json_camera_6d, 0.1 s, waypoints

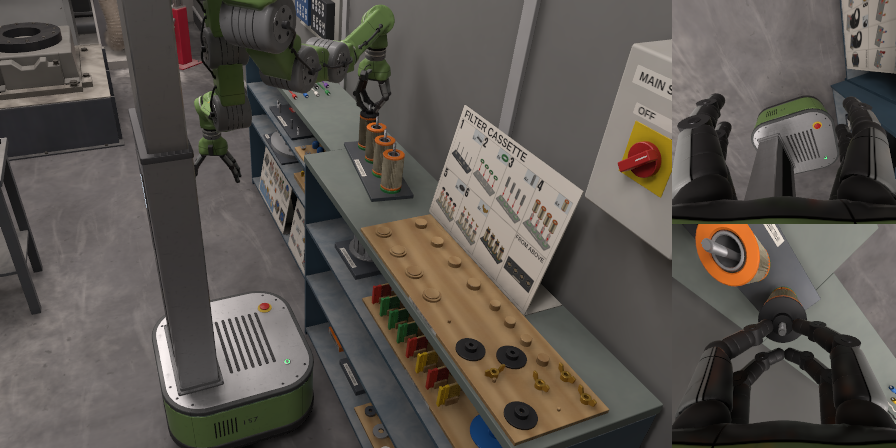R 109 -356 1792, -3 82 57, -92 -25 31, 19, tips 19 -19 147, 18 17 146, -18 7 143, -18 -7 143. L -405 -162 2003, -3 82 57, 100 2 1, 126, tips 18 74 147, 18 -74 147, -18 -74 147, -18 74 147. Base. Camera 1622, 3 -82 -57
{"right": {"position": [0.109, -0.356, 1.792], "rotation": [-0.401, 0.509, -0.762, -0.916, -0.251, 0.314], "gripper": 0.019, "thumb": [0.019, -0.019, 0.147], "index": [0.018, 0.017, 0.146], "middle": [-0.018, 0.007, 0.143], "ring": [-0.018, -0.007, 0.143]}, "left": {"position": [-0.405, -0.162, 2.003], "rotation": [0.001, -0.566, 0.825, 1.000, 0.022, 0.015], "gripper": 0.126, "thumb": [0.018, 0.074, 0.147], "index": [0.018, -0.074, 0.147], "middle": [-0.018, -0.074, 0.147], "ring": [-0.018, 0.074, 0.147]}, "base": [0.000, 0.000, 0.000]}

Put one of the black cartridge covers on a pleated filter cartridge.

{"right": {"position": [0.109, -0.356, 1.792], "rotation": [-0.400, 0.511, -0.761, -0.916, -0.247, 0.316], "gripper": 0.023, "thumb": [0.019, -0.021, 0.147], "index": [0.018, 0.019, 0.147], "middle": [-0.018, 0.010, 0.143], "ring": [-0.018, -0.009, 0.143]}, "left": {"position": [-0.405, -0.162, 2.003], "rotation": [0.001, -0.566, 0.824, 1.000, 0.022, 0.015], "gripper": 0.126, "thumb": [0.018, 0.074, 0.147], "index": [0.018, -0.074, 0.147], "middle": [-0.018, -0.074, 0.147], "ring": [-0.018, 0.074, 0.147]}, "base": [0.000, 0.000, 0.000]}
